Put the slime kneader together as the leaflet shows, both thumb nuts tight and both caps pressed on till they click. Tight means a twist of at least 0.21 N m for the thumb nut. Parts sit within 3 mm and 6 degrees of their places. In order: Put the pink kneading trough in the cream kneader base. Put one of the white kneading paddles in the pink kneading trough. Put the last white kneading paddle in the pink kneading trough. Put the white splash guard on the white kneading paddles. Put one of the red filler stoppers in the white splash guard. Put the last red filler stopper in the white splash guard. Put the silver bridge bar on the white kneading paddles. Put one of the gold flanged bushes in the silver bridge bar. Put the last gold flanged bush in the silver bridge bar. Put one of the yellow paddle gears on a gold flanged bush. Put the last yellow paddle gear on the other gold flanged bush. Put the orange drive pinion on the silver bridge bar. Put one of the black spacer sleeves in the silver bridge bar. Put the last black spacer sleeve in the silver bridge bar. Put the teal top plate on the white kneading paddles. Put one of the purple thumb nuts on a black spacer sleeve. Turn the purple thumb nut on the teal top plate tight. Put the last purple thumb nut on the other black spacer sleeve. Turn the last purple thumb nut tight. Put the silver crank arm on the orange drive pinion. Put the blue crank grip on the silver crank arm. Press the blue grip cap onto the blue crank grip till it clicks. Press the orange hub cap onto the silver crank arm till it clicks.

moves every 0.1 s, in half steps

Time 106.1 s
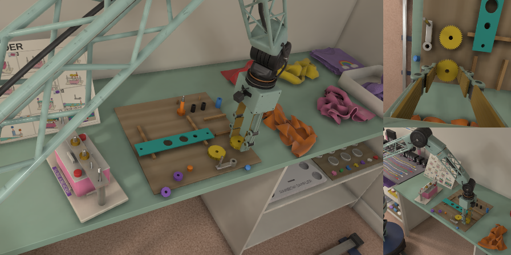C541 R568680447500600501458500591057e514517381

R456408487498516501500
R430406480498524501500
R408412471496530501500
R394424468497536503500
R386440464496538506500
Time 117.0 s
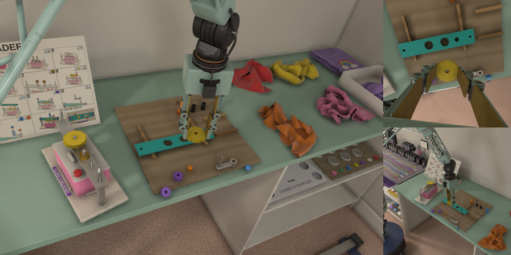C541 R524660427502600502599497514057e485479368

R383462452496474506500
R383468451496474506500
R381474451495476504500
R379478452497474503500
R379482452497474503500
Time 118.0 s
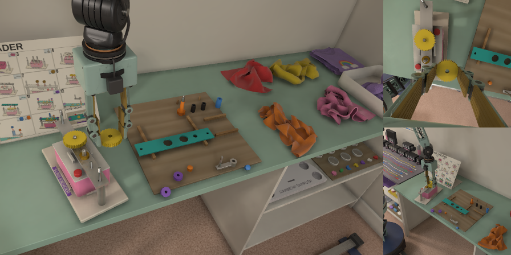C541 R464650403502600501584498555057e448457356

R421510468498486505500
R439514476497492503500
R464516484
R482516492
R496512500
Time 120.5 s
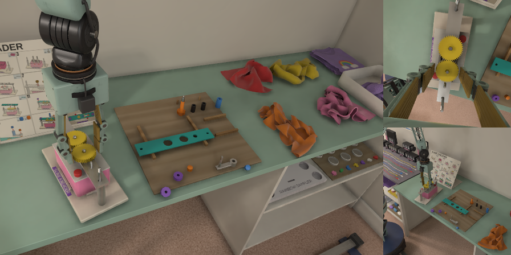C541 R450660398500600500580500560069e443462365

R500488500
R501476502500500500463
R504466505
R509464514500496500500
R526470535500486500500
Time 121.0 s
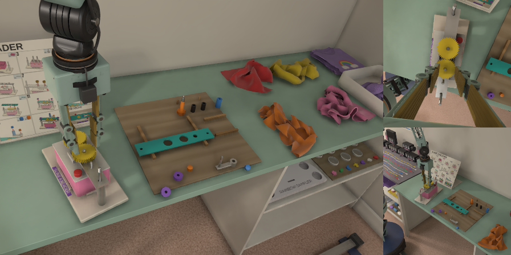C541 R452653400500600500578500562036e443459359

R543476556500476500500
R564486583498464501500
R574490598499456498500
R582492608501452497500
R582494608502450499500
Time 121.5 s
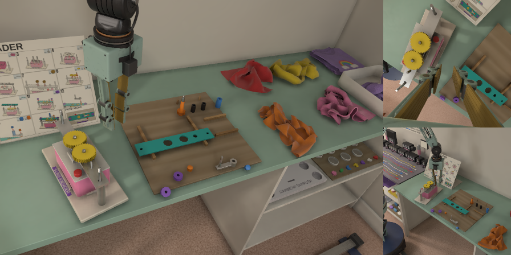C541 R469649422499600499552501586032e451463363

R584498609502450499500
R583504610503450497500
R583506610505450496500
R583506610506450498500
R584510609506450498500
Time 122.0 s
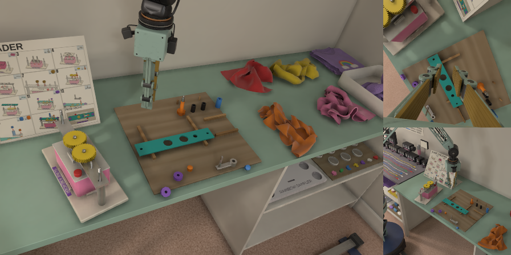C541 R490650450498600498509502600032e462476376

R583514610506448498500
R583518610505448496500
R582522608505450496500
R575526602507454497500
R568532589507462497500
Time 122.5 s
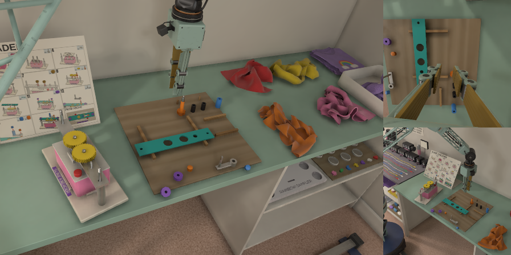C541 R510654476498600498466502594032e474496390

R554536569507472497500
R537540552505482496500
R520536529
R508528514
R499516503
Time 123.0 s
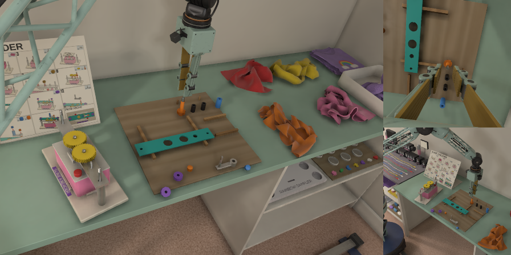C541 R518662485499600498456501590032e479510398

hold
hold
R500500500502500499500
R500504500
R500510500
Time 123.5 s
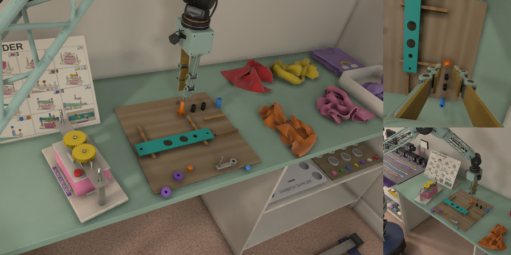C541 R517663485500600500456500590032e479509398

R499522503
R499540503
R500554500
R500560500
R500556500
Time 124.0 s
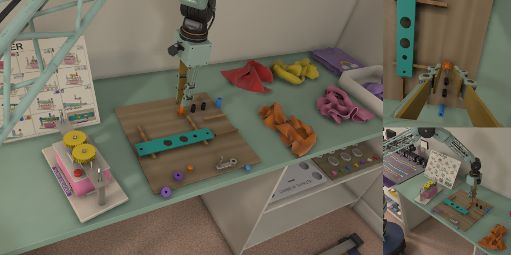C541 R517675486500600499456500590032e480516401

R500542500
R499526498
R500512500
hold
hold
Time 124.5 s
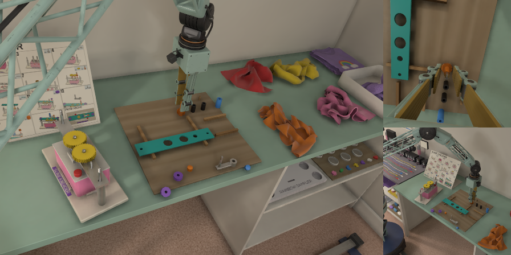C541 R517679486500600500456500590032e481519403

R500498500500500500468
hold
hold
hold
hold
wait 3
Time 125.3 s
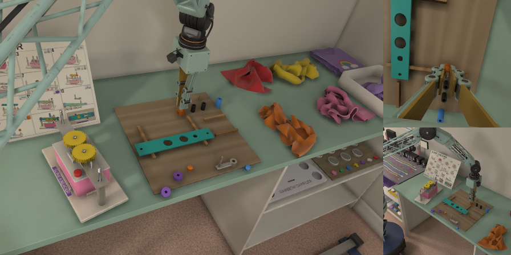C541 R517679486500600500456500590013e481519403

R500488500
R500476500
R499464498
R496460495500502500500
R485460478500508500500
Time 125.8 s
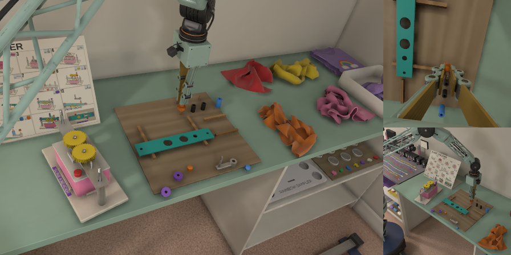C541 R517672485500600500457500590013e480515400

R472460455500516500500
R456462429498526501500
R444458410498536501500
R437458398496542501500
R436460394496546501500
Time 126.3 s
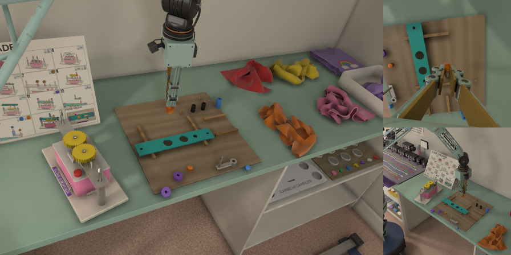C541 R504662464502600503484498599013e473494389

R435462392495548504500
R433462391493548505500
R433464391493546505500
R433468391493546505500
R433470391495546504500
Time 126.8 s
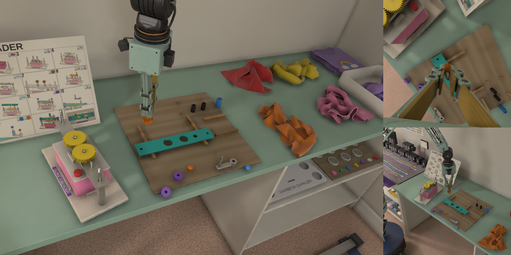C541 R487653437501600503526497597013e463474373

R433470391495548504500
R433470391494548502500
R433472391494546502500
R433474391495546504500
R435478390495546504500
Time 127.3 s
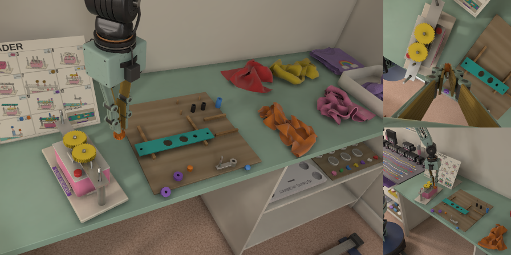C541 R469646409502600503563497577012e452458356

R440482399495542504500
R444488410495534504500
R455494427495524504500
R466500444494514502500
R479508467494506502500
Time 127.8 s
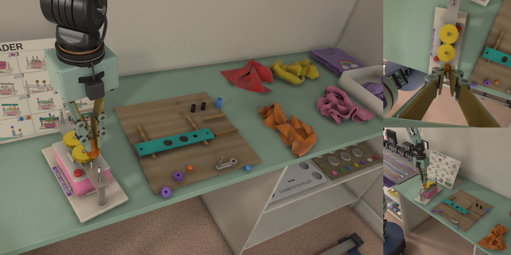C541 R457644389502600502579498561012e444450345

R491512486
R499512496
hold
hold
hold
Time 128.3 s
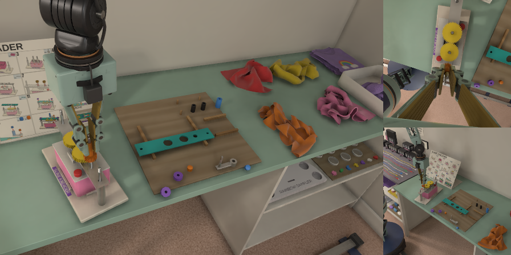C541 R457646388500600500579499561012e445451346

R500506500500502500500
R500512500
R501516502
R500516500
R500522500
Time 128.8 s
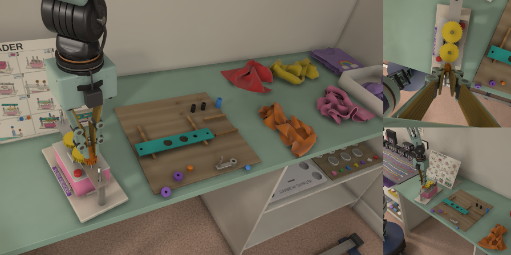C541 R457649388500600500580500560012e445453349

R500528500
R500526500
R500516500
R500506500
hold
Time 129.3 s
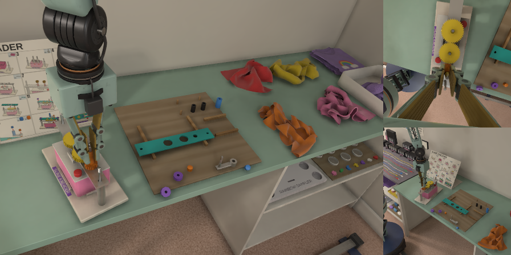C541 R457653388500600500580499560012e447456354

hold
R500502500500500500512
hold
hold
hold
R500492500
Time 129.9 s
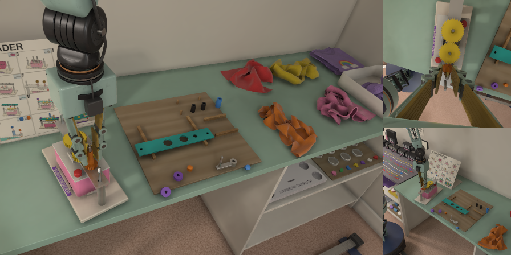C541 R457654388500600500580499560025e447456355

R501480502
R500460500
R500440500
R501432502
R503440503
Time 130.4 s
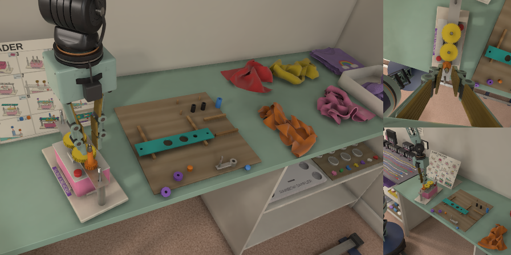C541 R457642389501600501580499560025e444449343

R516454520498498501509
R533462543498494501500
R552470570498490501500
R568480594500488500500
R579488605500486500500
